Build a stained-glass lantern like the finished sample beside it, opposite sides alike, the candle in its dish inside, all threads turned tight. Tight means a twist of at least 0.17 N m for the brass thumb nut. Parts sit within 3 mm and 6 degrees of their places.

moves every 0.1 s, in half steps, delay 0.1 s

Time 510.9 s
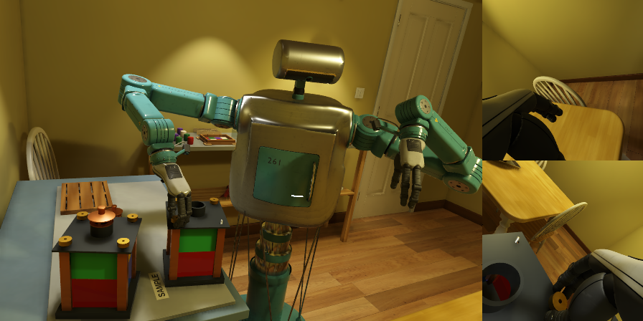C517 R471599445499600501563501423025t515527625i524567625m506567625e421535523 L609569452500600500516500599096t515512623i521394624m504394625e671562488

R503500500499408498500
R503500500499402498500
R502500499500396500500e541512424
R502500499500394500500
R502500499500392500500
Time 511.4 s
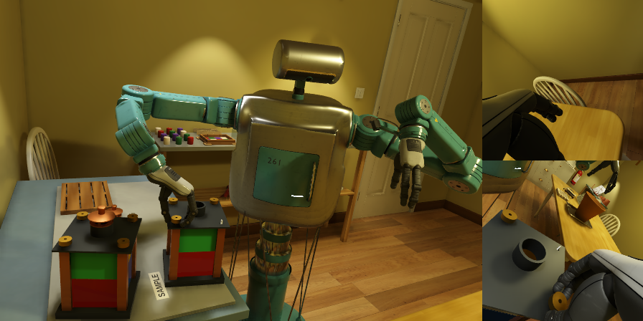C517 R471599444500600500600500497025t515527625i523567625m506567625e427541509 L609569452500600500516500599096t515512623i521394624m504394625e671562488

R500502500500392503500e569502420
R500502500500394503500
R500500500500394503500e570494440
R498500501500398503500
R497500500500432503500
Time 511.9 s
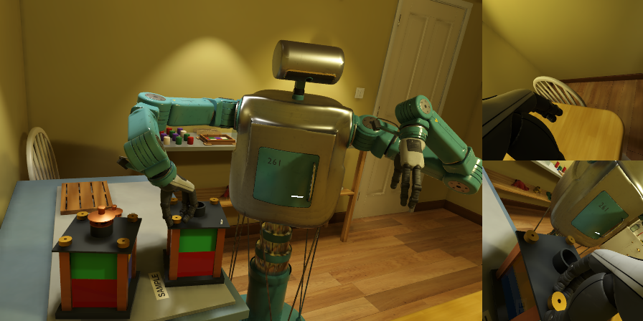C517 R472599444501600500558499581025t516527625i523567625m506567625e445542489 L609569452500600500516500599096t515512623i521394624m504394625e671562488

R499500498500472503500
hold
hold
R500500500500516500500t500503500i500498500m500498500
R500500500500536500500t500506500i500495500m500495500
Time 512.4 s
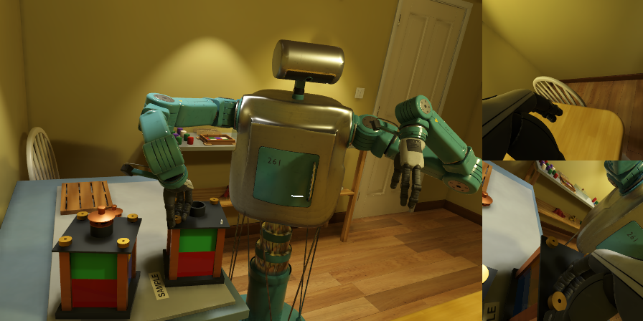C517 R472599444500600500531500595025t515527625i523567625m506567625e450542486 L609569452500600500516500599096t515512623i521394624m504394625e671562488

R497502500498566501500e463496528
R498502501500592500500t500500499i500498500m500496500
R498500501500604500500t502505498m500500499
R498500501500608500500t502510498i499497499m500499499e429498571
R500500500500608500500t502512497i499496498m500497498
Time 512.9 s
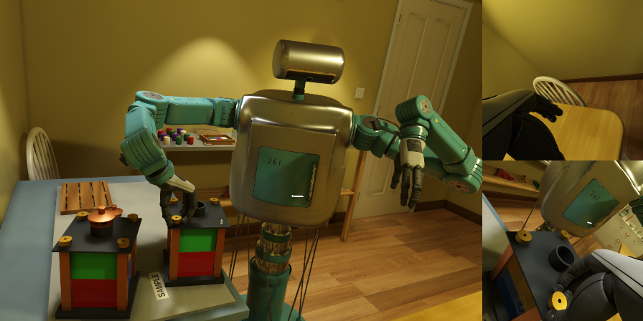C517 R472599444499600500582501558020t514529624i524564626m506563625e439542495 L609569452500600500516500599096t515512623i521394624m504394625e671562488

R501500502499608498500e440490581
R500498500499606498500t502511497i499495499m500495498
R501498502499604498500
R503498500499596498500e469484567
R502500499499588498500
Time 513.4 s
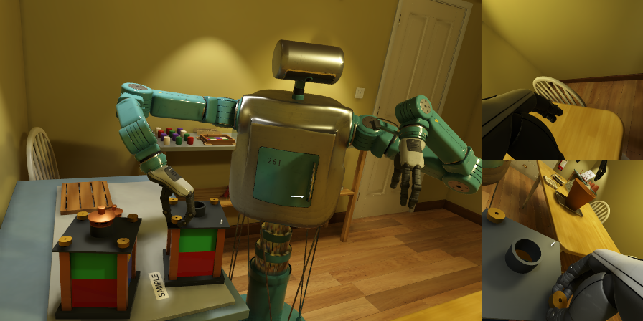C517 R471599445498600500593502464018t514531624i523564625m506563625e424540516 L609569452500600500516500599096t515512623i521394624m504394625e671562488

R502500499500582497500
R502500499500576497500
R503500500500574500500e496498511 Le501500502
R503500500500578500500e497514500 Le503500503
R502500499500584500500
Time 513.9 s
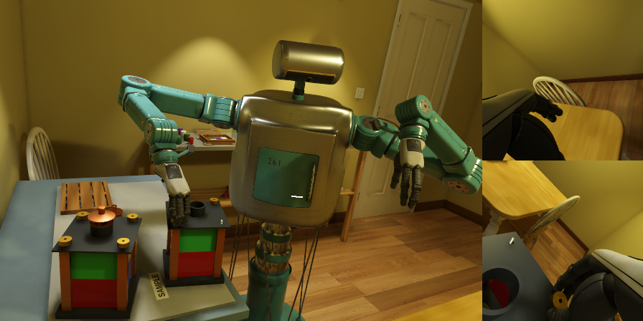C517 R472599445499600501544501410018t514531624i523563625m506563625e420536524 L609569452500600500516500599096t515512623i521394624m504394625e671562488

R499500498500590500500t504511497
R500500497500598500500
R500500497500606500500
R500500497501608502500e551480411
R500500497501608502500
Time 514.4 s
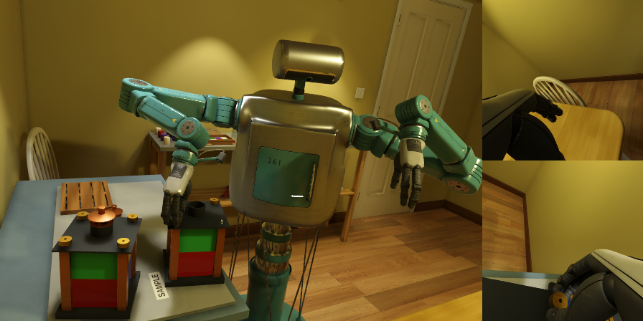C517 R472599445501600500462501407018t514531624i523563625m506563625e425536514 L609569452500600500516500599096t515512623i521394624m504394625e671562488

R499498498501608502500
R499500498503608503500e566498422
R500500500503608503500e571480431
R500500500503608503500e575466440
R499500498503610500500e573464450
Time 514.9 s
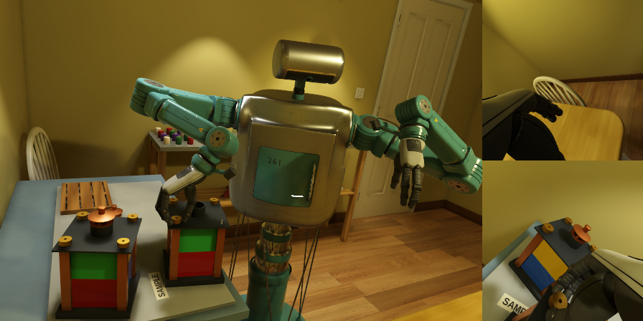C517 R472599445501600499402501480018t515530624i523563625m506563625e441533494 L609569452500600500516500599096t515512623i521394624m504394625e671562488

R500498500503600500500e560476463
R500498500501560502500
R500498500501522502500
hold
hold
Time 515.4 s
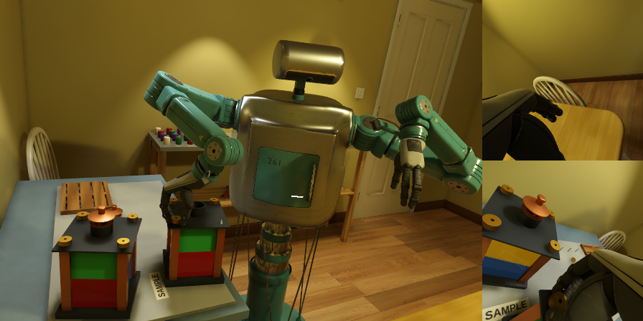C517 R472599444500600499410500544018t515530624i523563625m506563625e453528486 L609569452500600500516500599096t515512623i521394624m504394625e671562488

R497498500502484499500t503508498i500497499m500497499
R497496500502464499500t501502500i500499500m500499500
R497496500503436500500t500499500i500501500m500501500e481478521
R497498500503410500500t499499500i500502500m500502500
R498498501501396502500t499499500i500503500m500502500
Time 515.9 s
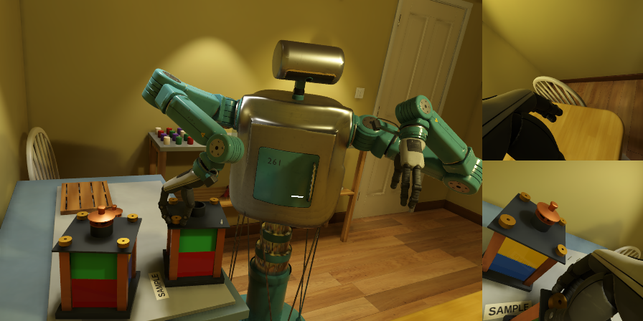C517 R471599444500600499402500520020t516528625i523563625m506563625e450526489 L609569452500600500516500599096t515512623i521394624m504394625e671562488

R500500503500394500500i500503500m500502500e442488556
R500500503502394499500t499500499
R501500502502394499500
R500502500500394500500e427532581
R500500500500394500500
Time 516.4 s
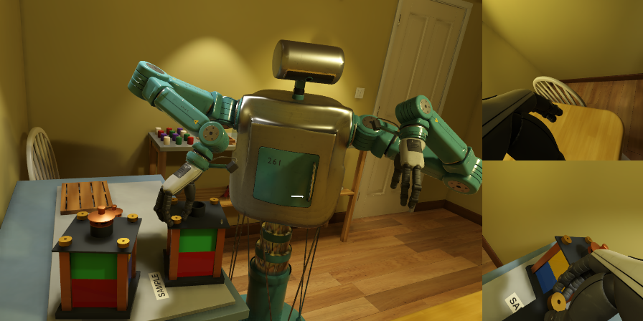C517 R471598444501600500428501430024t515527624i523567625m506566625e435524504 L609569452500600500516500599096t515512623i521394624m504394625e671562488

R498500501500396500500e441546585
R497500500500398500500m500501500
R496502498500408500500t501500500
R499498498499418498500
R500500500502424499500
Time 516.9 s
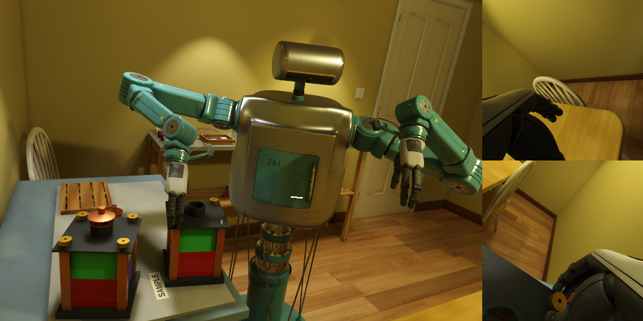C517 R471599445499600501514501401025t515527624i523567625m506567625e422533522 L609569452500600500516500599096t515512623i521394624m504394625e671563487

R496500498500426500500
R497500497500426500500
R500500500500424500500
R503500500500416500500
R500500500500410500500
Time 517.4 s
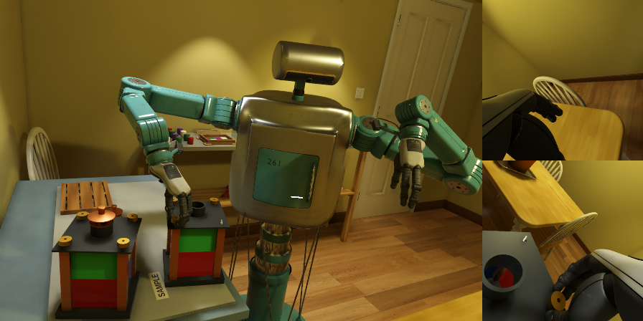C517 R471598444499600501574501433025t515527624i523567625m506567625e421537522 L609569452500600500516500599096t515512623i521394624m504394625e671563487

R500500500499402498500e531514433
R503500500499396498500
R503500500500392500500
R500504500501392502500e562508418
R499502498500394500500
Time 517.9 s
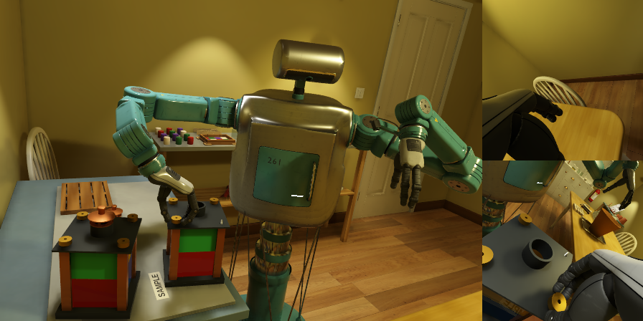C517 R471598445500600500599500517025t515527624i523567625m506567625e430542504 L609569452500600500516500599096t515512623i521394624m504394625e671562488

R500500500498394501500e569496430
R500500500500394503500
R499498498500398503500
R497500500500432503500
hold
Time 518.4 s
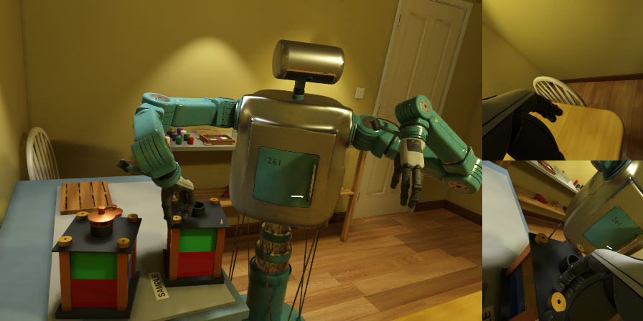C517 R472599444501600500542499591025t515527624i523567625m506567625e448542487 L609569452500600500516500599096t515512623i521394624m504394625e671562488

R498500501500494503500
hold
hold
R499500498498516501500t500501500i500498500m500498500
R497500500498536501500t500504500i500495500m500496500e482496512
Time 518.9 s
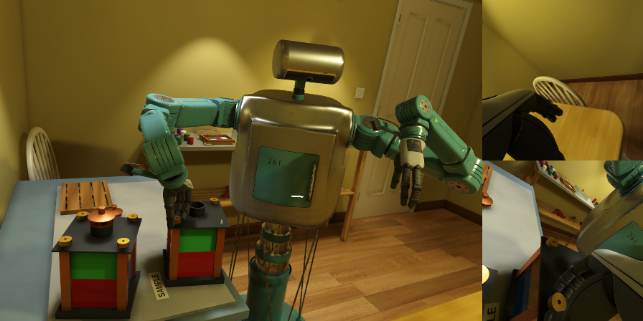C517 R472598445500600500530500595025t515527624i523567625m506567625e450542486 L609569452500600500516500599096t515512623i521394624m504394625e671562488

R498500501500566500500m500496500
R500500500500592500500i500495500m500496500
R500500500500604500500i500499499m500499499e435500559
R500500500499606498500t501506499i500497499m500498499
R499500498499606498500t502510497i499496498m500496498e432492582
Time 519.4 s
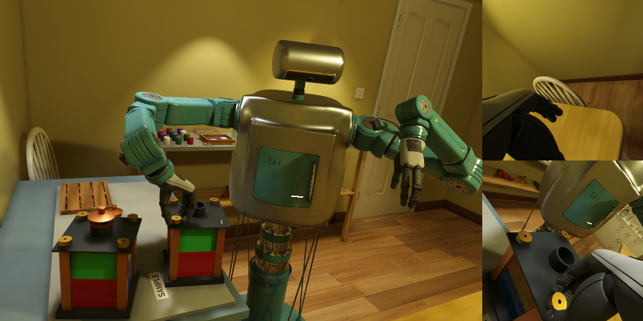C517 R471598445499600500582501558020t515529624i524563626m506564625e439542495 L609569452500600500516500599096t515512623i521394624m504394625e671562488

R499500498499608498500
R500500500500608500500t501510497i499494498m500494498e448486584
R500498500499604498500t501509498
R500498500499596498500
R499500498499588498500e481478549
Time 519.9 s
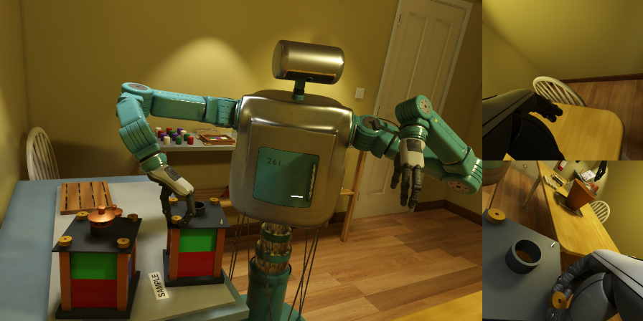C517 R471599445499600500593501464018t515530624i524563625m507564625e424539516 L609569452500600500516500599096t515512623i521394624m504394625e671562488

R499500498500582500500
R500500500500576500500
R500500500500574497500e495500512
R500500500502578499500e497520503 Le499500498
R499500498500584500500
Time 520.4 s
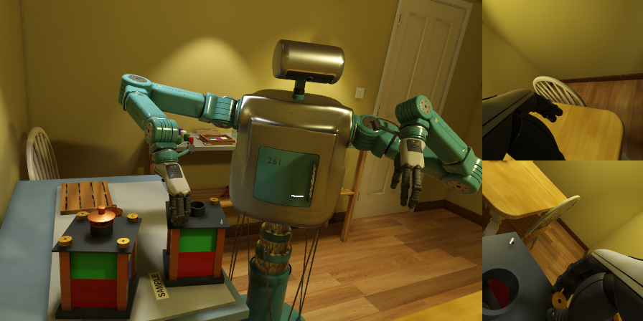C517 R471599445500600501544501410018t515530624i524563625m507563625e421535524 L609569452500600500516500599096t515512623i521394624m504394625e671562488

R499498498498590501500
R499498498498598501500
R499500498499604498500
R499500498499608498500
R499500498500608500500t503510497e558484413
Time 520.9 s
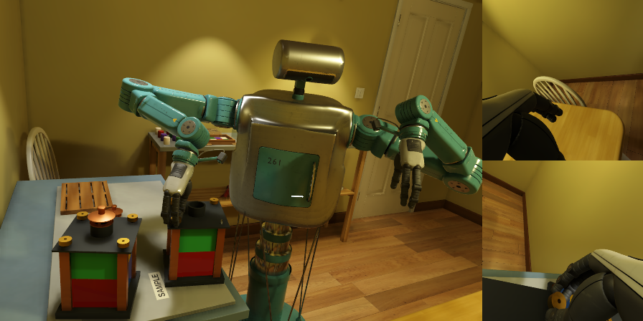C517 R471599445500600501462501407018t515530624i524563625m507563625e425536514 L609569452500600500516500599096t515512623i521394624m504394625e671562488

R499498498501608502500
R499498498501608502500e563498425
R500500500501606502500e567482434
R500500500501606502500e571462444
R499498498500608500500e571458454 Le501498502
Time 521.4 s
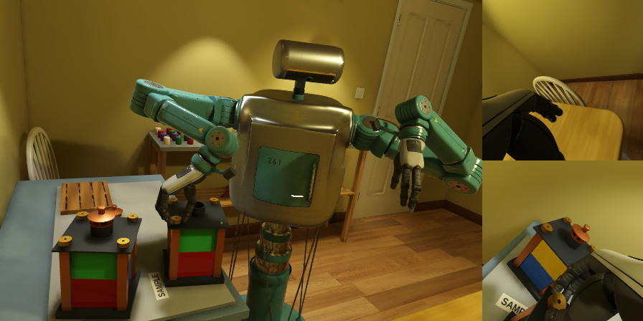C517 R471599445501600500402501480018t515529624i524562625m507562624e441534494 L609569452500600500516500599096t515512623i521394624m504394625e671562488

R499498498500598500500e560466466
R499498498500560500500
R499500498500522500500
Rt503509498i499497500m499498499
Rt503508498
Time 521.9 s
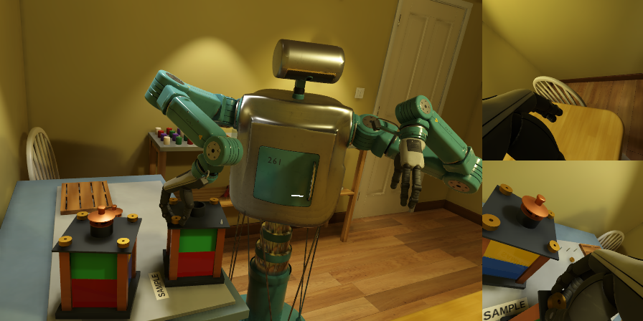C517 R471599444500600500411500545018t515530624i524562625m507562625e453527486 L609569452500600500516500599096t515512623i521394624m504394625e672562489

R498498501500496500500t502506499i499498500
R498500501500482500500t500502500i500499499m501499500e498488507
R497500500500462500500t499500500i500500499m501500500
R497500500500432500500t500499499i500501499m501502500
R500500500500408500500t500499500i500502500m500502500
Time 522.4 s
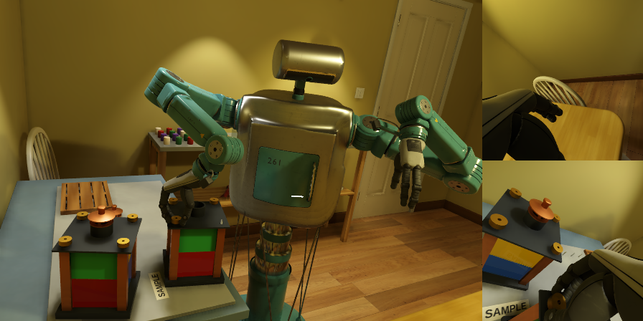C517 R471598444500600500405500532020t516528625i524563625m506563625e452526488 L609569452500600500516500599096t515512623i521394624m504394625e671562488

R501500502500396500500e450482546
R500500500500394500500t499500500m500501500
R500500500502394499500
R498500501502394499500e421526578
R501500502499394498500
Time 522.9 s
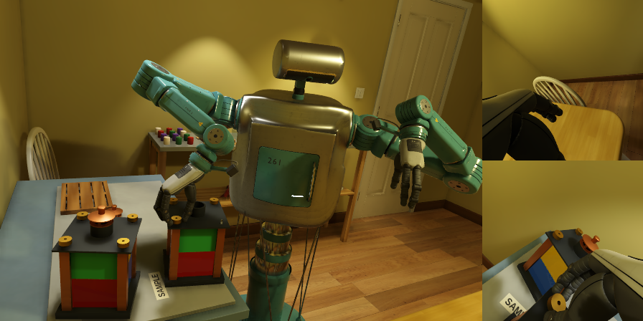C517 R471598444500600501418500443023t515526624i524564625m507565625e439523500 L609569452500600500516500599096t515512623i521394624m504394625e671562488

R500500500499394498500e432544587
R500500500500396500500i500501500m500501500
R498502501500400500500
R498500501502410499500i500501500m500501500
R497500500500422497500
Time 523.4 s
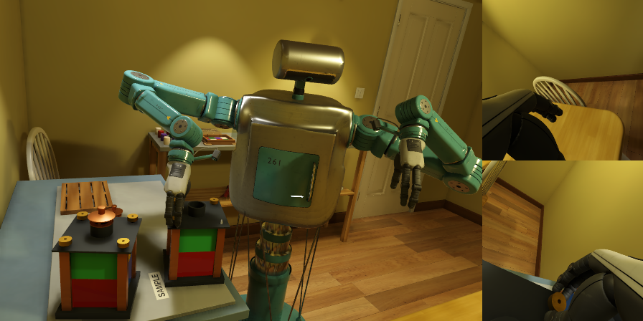C517 R472599445499600501500501400024t515527624i524565625m507566625e423532521 L609569452500600500516500599096t515512623i521394624m504394625e671562488

R497500497499426498500
R499500498500426500500
R499500498500426500500
R500500500500424500500
R500500500500416500500i500501500
